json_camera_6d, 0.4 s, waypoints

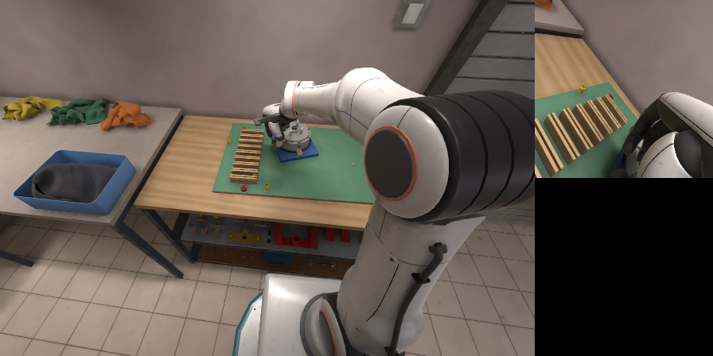R 22 -145 825, 1 59 80, -33 -76 56, 12, tips 25 43 155, 25 91 156, 9 61 105, -14 57 94, -30 55 84. Base. Head 5 52. Camera 1466, 0 -62 -78
{"arm": {"position": [0.022, -0.145, 0.825], "rotation": [-0.944, 0.271, -0.190, -0.331, -0.758, 0.563], "gripper": 0.012, "thumb": [0.025, 0.043, 0.155], "index": [0.025, 0.091, 0.156], "middle": [0.009, 0.061, 0.105], "ring": [-0.014, 0.057, 0.094], "little": [-0.030, 0.055, 0.084]}, "base": [0.000, 0.000, 0.000], "head": [0.093, 0.900]}

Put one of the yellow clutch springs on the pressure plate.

{"arm": {"position": [-0.009, -0.118, 0.803], "rotation": [-0.688, 0.575, -0.442, -0.725, -0.559, 0.402], "gripper": 0.012, "thumb": [0.025, 0.043, 0.155], "index": [0.025, 0.090, 0.156], "middle": [0.009, 0.062, 0.105], "ring": [-0.014, 0.057, 0.094], "little": [-0.031, 0.056, 0.084]}, "base": [0.000, 0.000, 0.000], "head": [0.093, 0.900]}
